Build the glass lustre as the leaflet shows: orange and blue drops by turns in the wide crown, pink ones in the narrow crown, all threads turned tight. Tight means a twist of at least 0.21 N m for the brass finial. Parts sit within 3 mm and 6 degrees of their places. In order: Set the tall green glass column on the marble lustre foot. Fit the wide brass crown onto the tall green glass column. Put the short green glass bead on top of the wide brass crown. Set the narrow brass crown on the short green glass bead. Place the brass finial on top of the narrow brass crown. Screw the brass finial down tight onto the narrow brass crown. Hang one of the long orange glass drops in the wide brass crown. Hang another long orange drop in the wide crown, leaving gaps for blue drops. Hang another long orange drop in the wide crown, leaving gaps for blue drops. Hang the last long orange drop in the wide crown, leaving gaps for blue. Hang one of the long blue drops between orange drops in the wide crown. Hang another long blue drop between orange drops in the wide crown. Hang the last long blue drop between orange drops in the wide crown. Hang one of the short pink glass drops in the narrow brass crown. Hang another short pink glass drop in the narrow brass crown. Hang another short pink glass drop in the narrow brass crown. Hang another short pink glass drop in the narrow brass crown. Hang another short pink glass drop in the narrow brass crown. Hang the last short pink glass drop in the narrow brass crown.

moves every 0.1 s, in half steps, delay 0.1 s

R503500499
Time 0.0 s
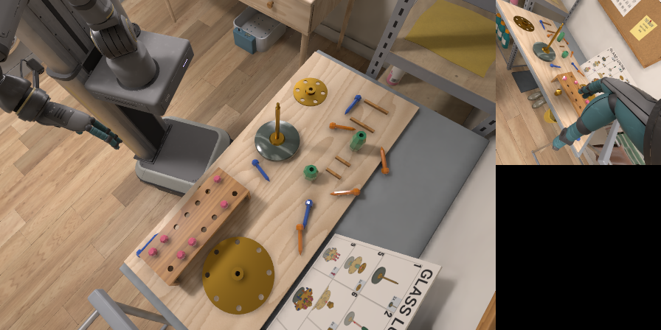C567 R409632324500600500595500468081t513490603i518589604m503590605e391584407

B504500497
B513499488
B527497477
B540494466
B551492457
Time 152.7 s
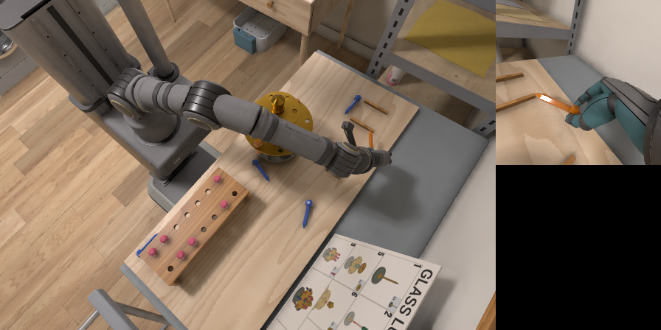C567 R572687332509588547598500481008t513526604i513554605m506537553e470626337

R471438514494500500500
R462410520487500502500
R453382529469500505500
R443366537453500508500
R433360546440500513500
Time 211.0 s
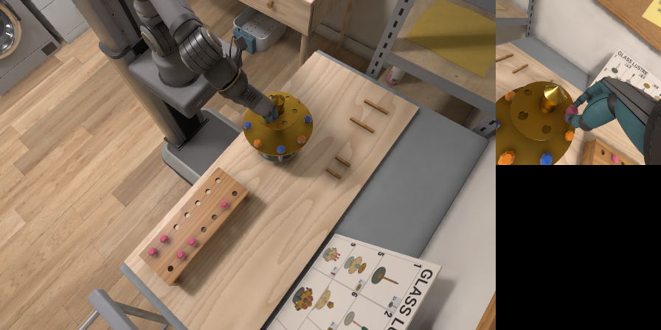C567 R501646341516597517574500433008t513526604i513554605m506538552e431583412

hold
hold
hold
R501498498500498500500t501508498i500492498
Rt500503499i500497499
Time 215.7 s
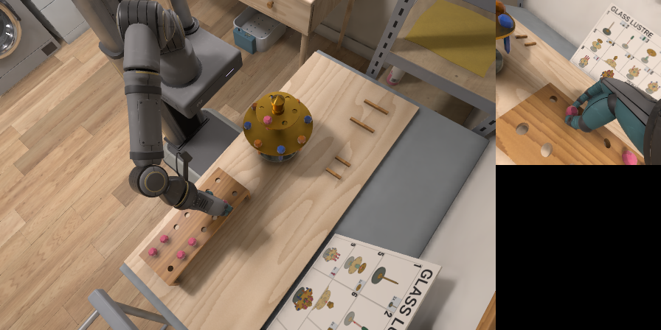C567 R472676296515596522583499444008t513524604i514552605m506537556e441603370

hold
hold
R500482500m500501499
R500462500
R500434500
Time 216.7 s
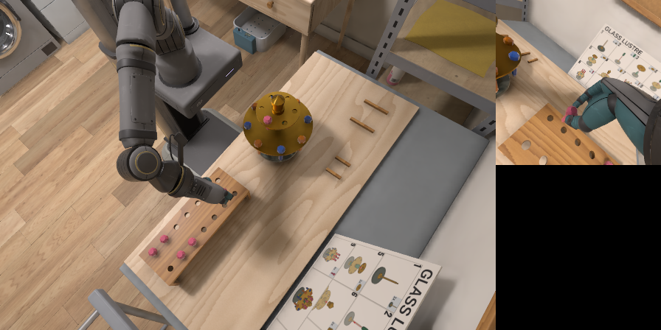C567 R476658300515596522585498448009t513524604i514552605m506538553e440598376

R583414591496426492500
R587412598497416495500t502510497
R593420604501416498500
R598434608501420503500
R601456607500434506500
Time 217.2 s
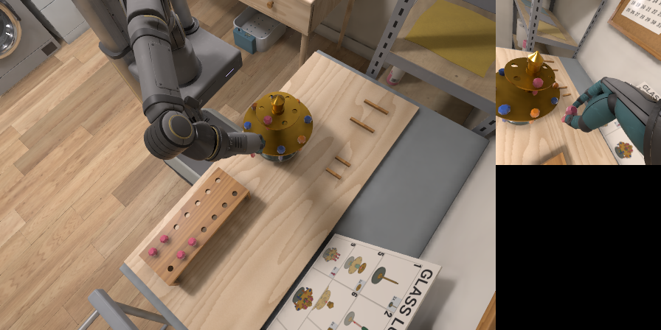C567 R494640321504596526600495502009t513524604i514552605m506538553e443596380

R595472599500452508500
R576490578500472506500
R554498555
R530502530500498500500
hold
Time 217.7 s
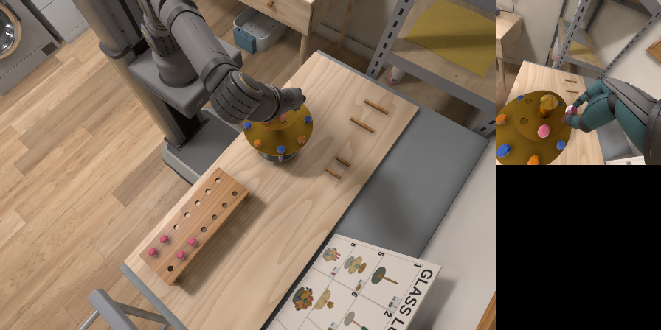C567 R512635339492596525595500530009t514524604i514552605m506538553e451596383

hold
hold
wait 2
R499508496
R499518491
R499526491
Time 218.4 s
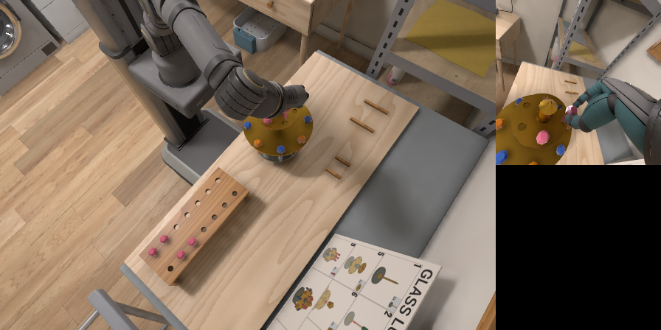C567 R512636340493597525595500530009t513524604i514552605m506538553e451596384

R499530496499500502500
R500538500
R500544500
R498544499
R498536499
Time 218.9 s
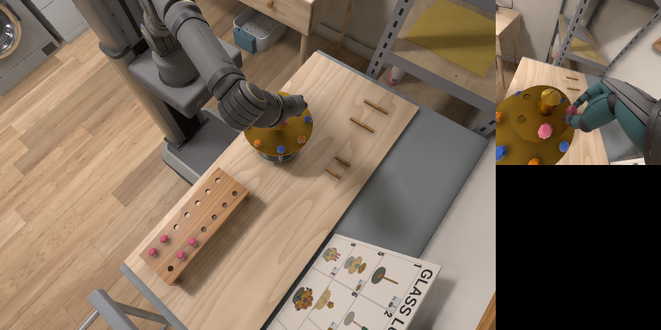C567 R512643339492597525595500530009t514524604i514552605m506538553e451596383

R500522500
hold
hold
hold
Rt501507498i501493498
R498498499500498500500t500502500i500498500
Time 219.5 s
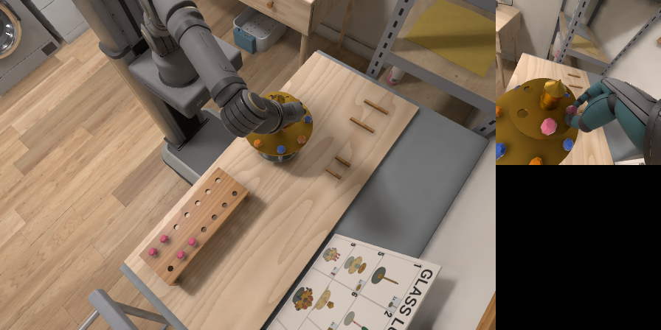C567 R512648339492597525595500530009t514524604i514552605m506538553e451596383

Rt500499500i500501500
R501496498500500500500t500499500i500501500
R502480494t500498500i500502500
R504462489t500501500i500499500
R499450483t500498500i500502500
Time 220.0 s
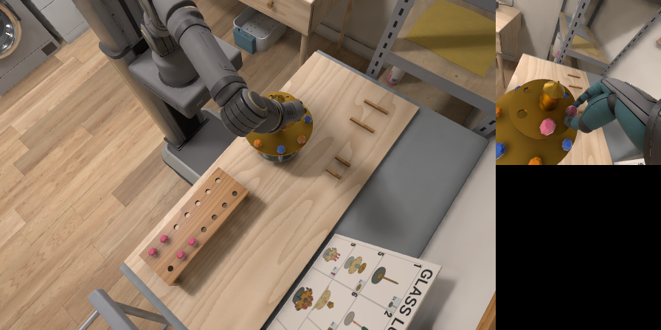C567 R512646339492597525595500530012t513522604i513555605m506538553e451596383

R493452477t500496500i500506500m500499503
R468480463498500499500t500495500m500499506
R442510444492500500500i500505500m500499506
R411532424478500497500m499500505e477498493
R390536409462500494500i499501500m499500504
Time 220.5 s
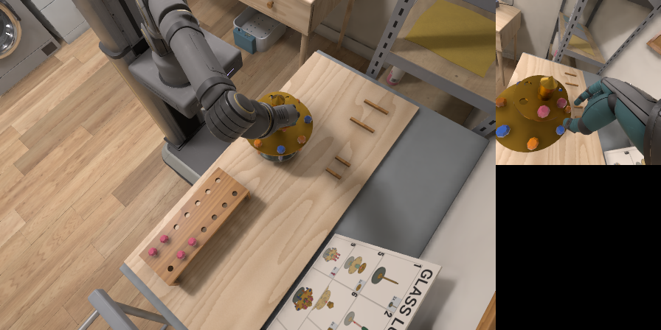C567 R506642330492597522595501530019t513518604i513561605m506537559e451599379

R379532399448500492500
R373528396442500490500
R376530392443504487500
R380534389448506486500
R386544387454508486500
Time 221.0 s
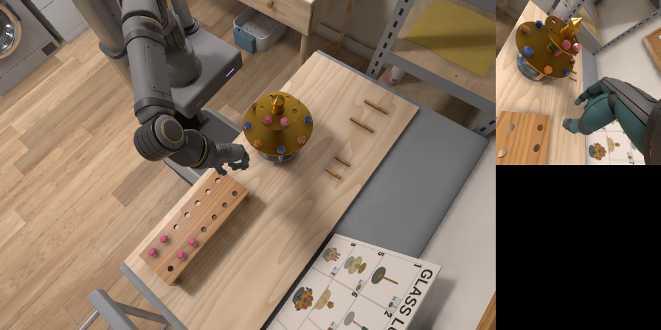C567 R479649306500599483596504528019t513517604i513562605m505536562e442595381

R393552385462510486500
R402562384467508485500
R413566389471508487500t499500500
R436560411478504489500
R457548436487502494500
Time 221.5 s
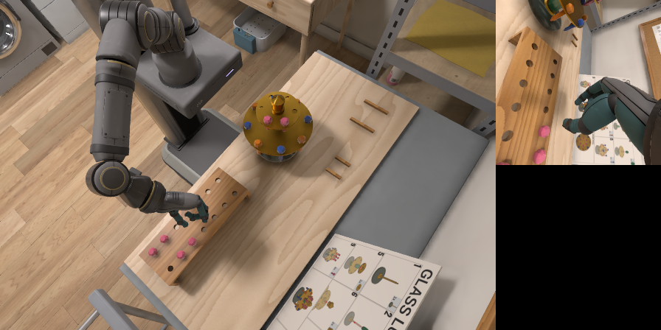C567 R457662280509590457598501521019t513517604i513562605m505536562e433602370

R480528464
hold
hold
hold
hold
hold
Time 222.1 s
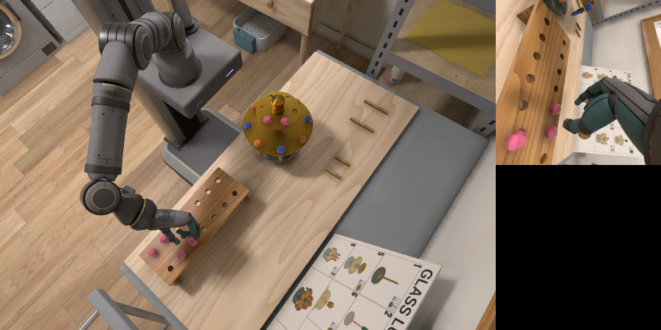C567 R453666274510588453598500520019t512517604i513562605m505536562e430609364

R502514501
R502530501500502500500
R502542501
R502542501t500502500i500497500
R502534501t500508500i500492500
R500526500t500502500i500497500
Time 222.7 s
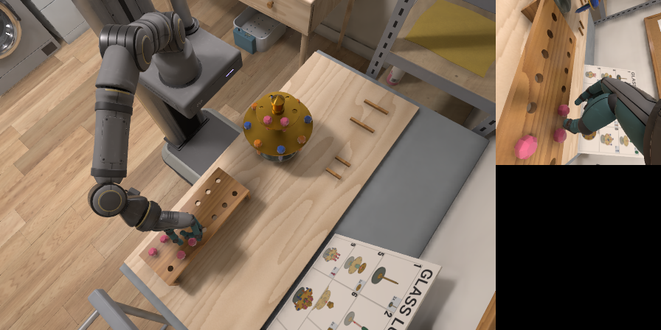C567 R453673274510588453598500520019t512517604i513561605m505536562e430610363

Rt501505499i501495499m500500499
Rt500502500i500496500m500500501
R502500501i500496500
Rt500502501i500496500m500500501
Rt500501500i500498499
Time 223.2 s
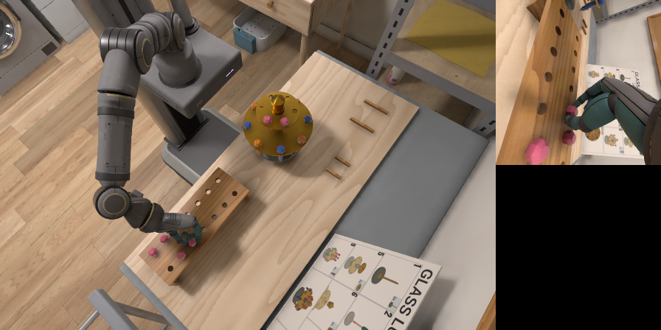C567 R453676274510588453598500520010t513523604i513554605m505536562e429611362

Rt501506498i501495498m500500498
Rt501510497i501491497m500500497
R500498500
R500482500t501509498i501491498m500500497
R500462500
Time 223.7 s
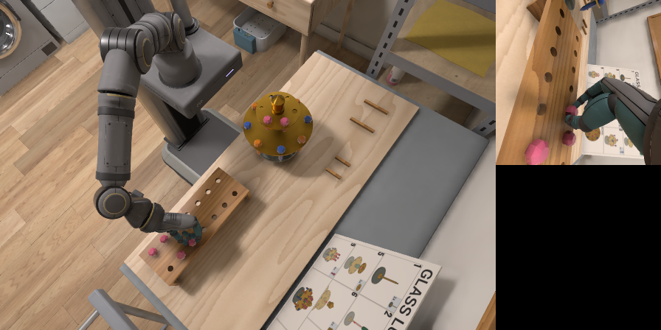C567 R453676274510588453598500520008t513524604i513553605m505536560e429611362

R500436500t501510498m500500497
R503420503
R513420519500498500500e513468527
R525428541501496498500m500500497
R543434572501486496500
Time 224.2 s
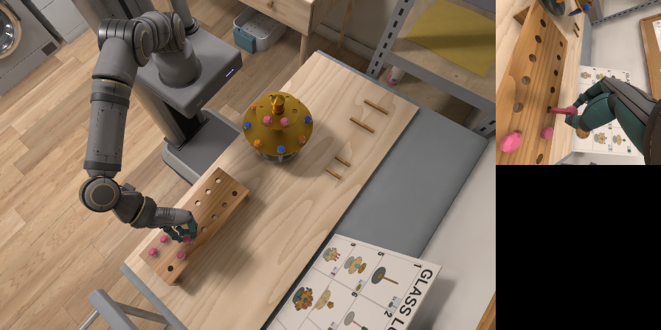C567 R453663275510588453598500520008t513524604i513553605m505537557e430607365

R556434597503476497500
R565434615505462497500m500501498
R566436623507454498500
R567442628507448498500
R566448632506448500500
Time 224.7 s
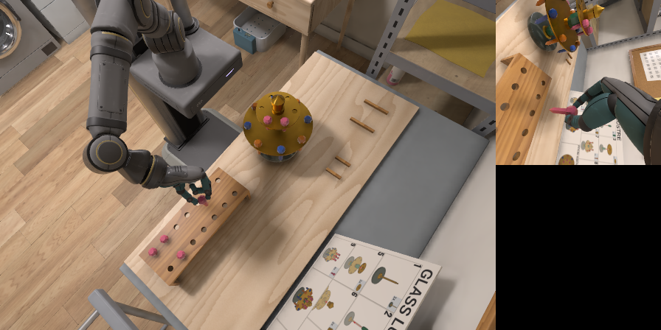C567 R466648296521588458592497539008t513524604i513553605m505537553e433594380

R569456635504450501500
R571462635499454502500
R577470635497462501500
R580476634496470501500
R580480628496482501500
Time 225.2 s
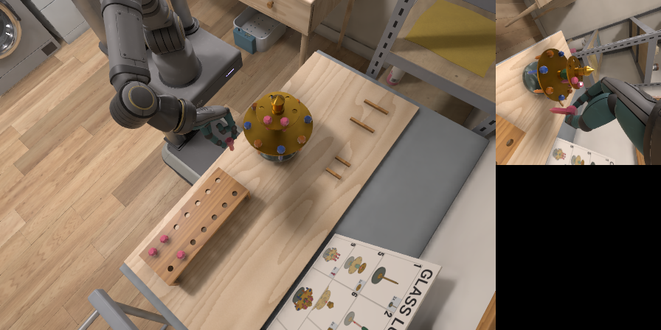C567 R482638326533589468573497569008t513524604i513553605m505538553e433586396

R572484617496492501500
R559492592497500501500
R543498564
R523502532
hold
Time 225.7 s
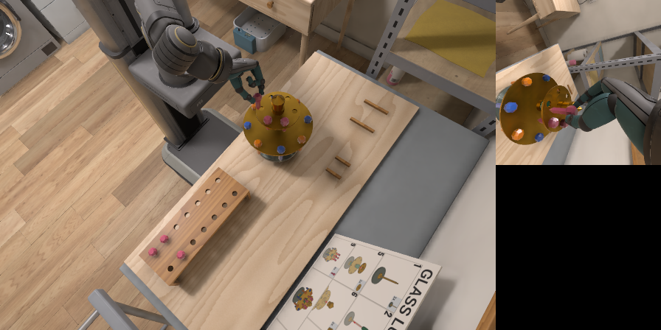C567 R497635350535588468568500574008t513524604i513553605m505538553e431583413

R502500501
hold
hold
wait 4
R499510496
R499520496501500498500
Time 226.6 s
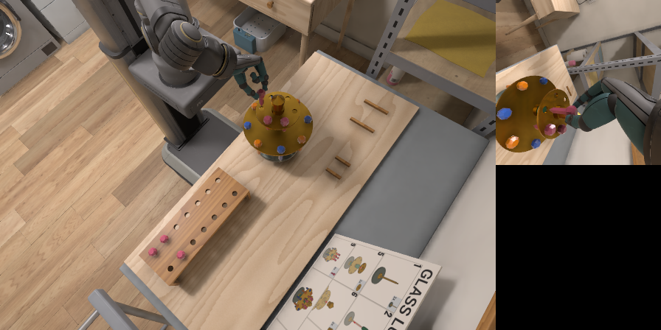C567 R498636352535588468568500574008t513524604i513553605m505538553e431583414

R499528496
R499530497
R501538498
R501544498
R500544500
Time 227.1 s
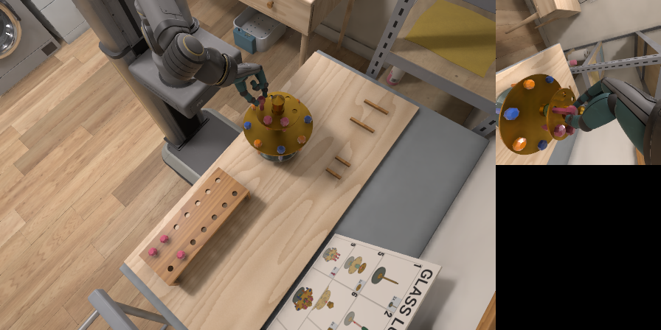C567 R498642351536588468568499574008t513524604i513553605m505538553e431583413

R498536499
R500522500
hold
hold
hold
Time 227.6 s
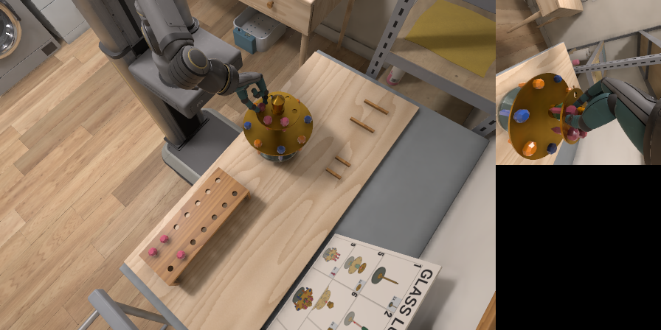C567 R498649351536588468568499574008t513524604i513553605m505538553e432583411

R501498498t500507498i501493498
R501498498502498501500t500502499i500498499
Rt500499500i500501500
R498496499500500500500t500499500i500501500
R492484504t500498500i500502500
R486468510t501500500i500501500
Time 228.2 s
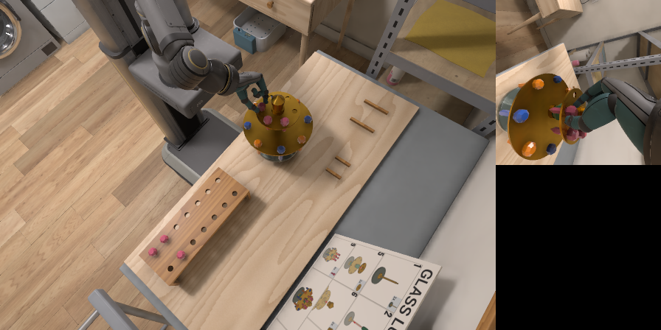C567 R498648351536588469567499574011t512523604i513555605m505538553e432583411

R479454512t500497500i500503500
R473452506t500495500i500506500m500500503
R460474479501504503500m500500505
R450504445501508504500i500504500m500500505
R436528409500516508500m500500505
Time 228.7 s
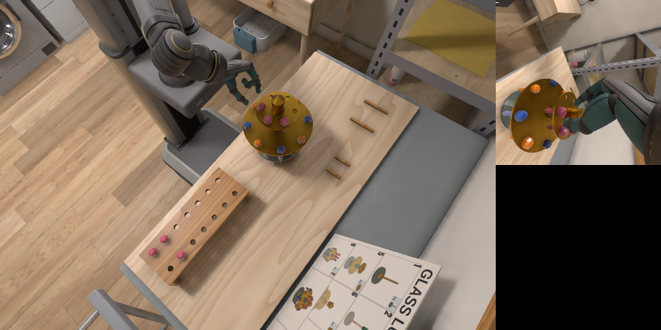C567 R491640351535588468568500573019t513518604i513561605m505537556e430583416

R424540388498526512500m500499504
R415540377500534515500m500499504
R410538373500538515500m500500502
R408536371499538510500m500500501
R408534373498540508500
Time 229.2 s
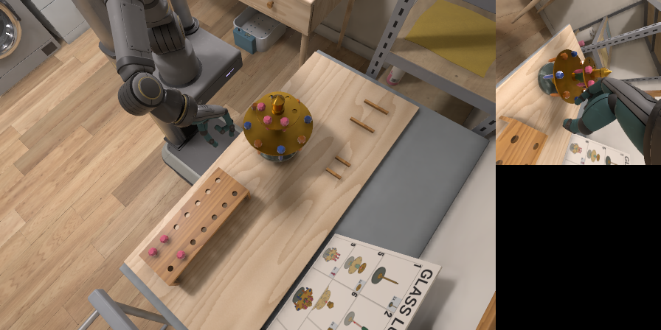C567 R473648326519591462582506556020t512517604i513562605m505537562e432585403

R408534373497540501500
R408536373497540497500
R406540372496538492500
R408542373495534490500
R410544378493526489500
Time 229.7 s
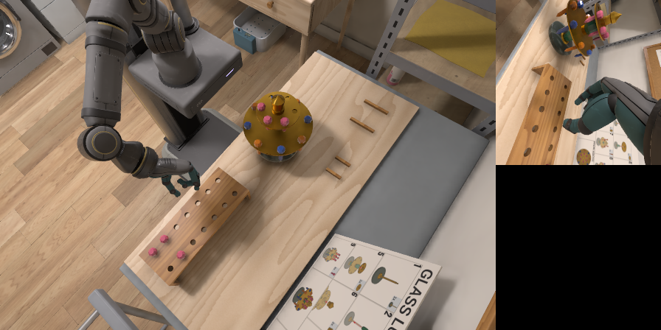C567 R451657297508590458595506530020t512517604i513562605m505536562e431592384

R416544386493516489500
R432540410
R453532435
R475518465497502497500
hold
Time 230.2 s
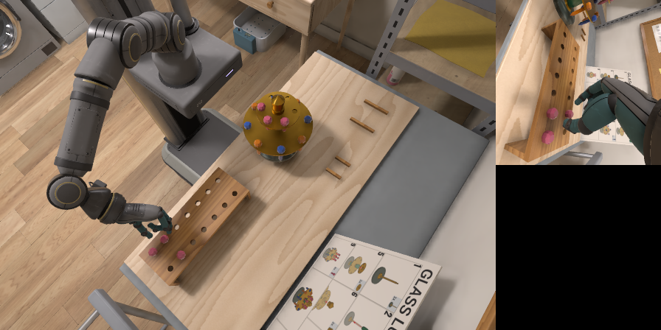C567 R436666276509589455598501521020t512517604i513562605m505536562e424608365

hold
R502500501
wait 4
R502498501
hold
hold
hold
R502516501
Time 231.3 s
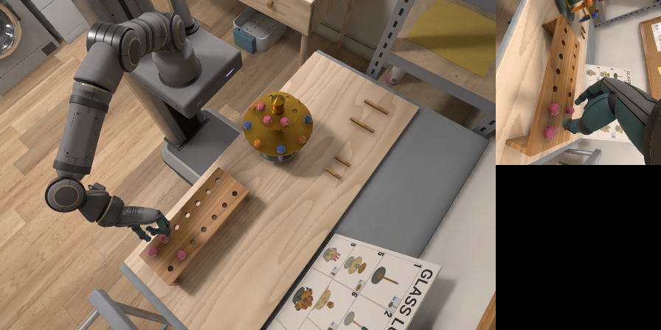C567 R435666275509588453598500520020t512517604i513562605m505536562e423609364

R502532501
R502544501
R500542500499500502500t500502500i500497500
R500534500t500508500i500492500
R502524501t500502500i500497500
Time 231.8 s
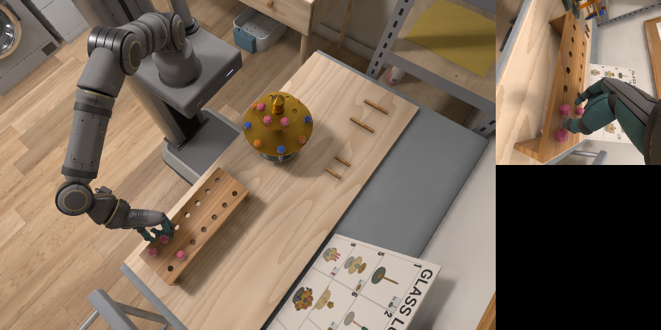C567 R435673275509588453598501520018t513518604i513561605m505536562e423611363

R502514501t501506499i501495499m500500499
Rt500502500i500496500m500500501
Rt500503500m500500501
Rt500502500i500501500
Rt500499500i500498499
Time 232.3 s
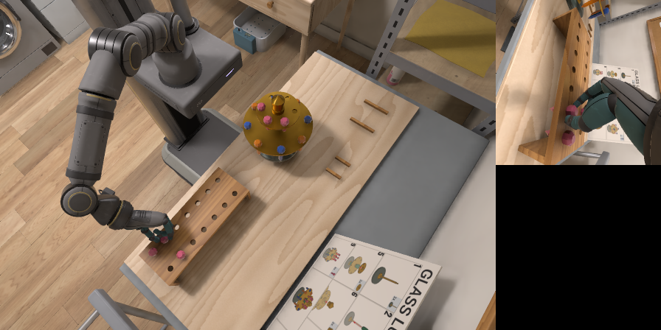C567 R435676276509588453598501520010t513523604i513555606m505536563e423611362

Rt500504499i500494498m500500499
Rt501508498i501490497m500500497
R500498500t501510498i501490498
R500482500m500500497
R502460501m500500497
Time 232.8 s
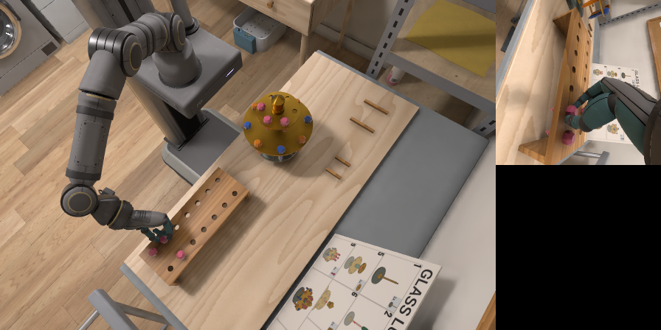C567 R435676276509588453598501520008t513524604i513553605m505537560e423611362

R502430501t501510497
R505412504502500501500i502491497m500500497
R523410520506500502500
R548418542511498504500
R573420569523498507500m500500498
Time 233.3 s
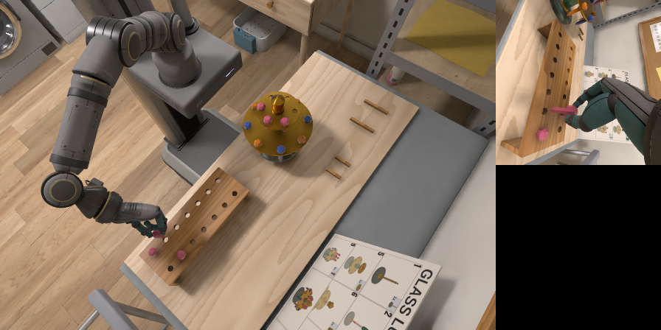C567 R437660277508589455598501520008t513524604i514553605m505537556e424607365

R590418587536498511500
R599418598543496516500
R602420603545496516500m500501498
R600424609539494514500
R598428615532496512500
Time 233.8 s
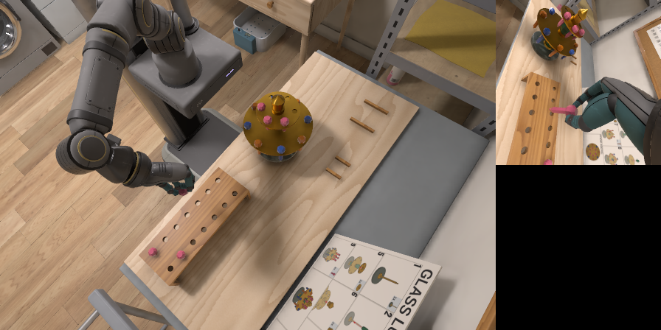C567 R457642298500598481597505523008t513524604i514553605m505537553e433597375

R596436622517494507500
R594440628504494501500
R592450634488492492500
R592462636475492486500
R595482639464492482500
